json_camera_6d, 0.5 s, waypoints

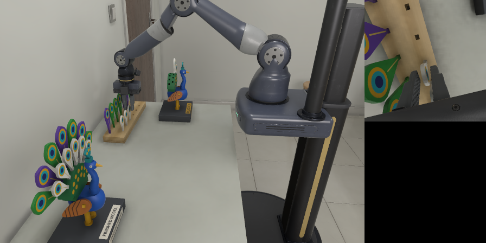R -237 -63 1294, 0 89 46, 99 6 -11, 20. Base. Camera 1392, 0 -89 -46
{"arm": {"position": [-0.237, -0.063, 1.294], "rotation": [0.128, -0.455, 0.881, 0.992, 0.061, -0.112], "gripper": 0.020}, "base": [0.000, 0.000, 0.000]}

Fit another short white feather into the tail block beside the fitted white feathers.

{"arm": {"position": [-0.237, -0.066, 1.293], "rotation": [0.124, -0.455, 0.882, 0.992, 0.060, -0.109], "gripper": 0.006}, "base": [0.000, 0.000, 0.000]}
